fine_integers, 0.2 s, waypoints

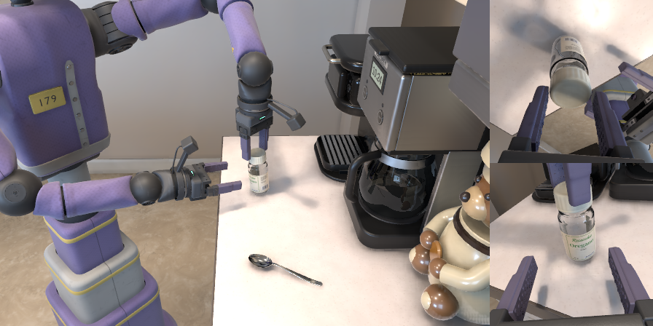R 336 214 971, 37 92 -12, 93 -37 0, 68. L 362 268 1025, 1 1 -100, 0 -100 -1, 42. Camera 861 -275 1491, -58 59 -56, 72 70 0
33628,21365,97103,-15899,-10716,-14067,6800,36201,26763,102488,-31352,47,-161,4183

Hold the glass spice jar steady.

35147,24267,96098,-15942,-10744,-14080,6800,36218,26696,101556,-31432,50,-66,0
